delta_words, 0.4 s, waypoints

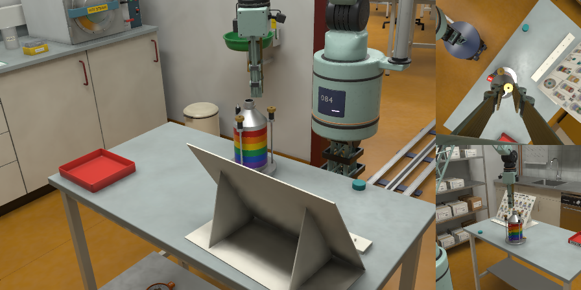R 88 461 1329, 0 100 -1, -19 -1 -98, 26. Base. Camera 756, -3 44 90, 100 6 0

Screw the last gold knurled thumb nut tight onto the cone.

R left 40 up 4 away 56 tipaway 1 ccw 34 close 10 B500500500
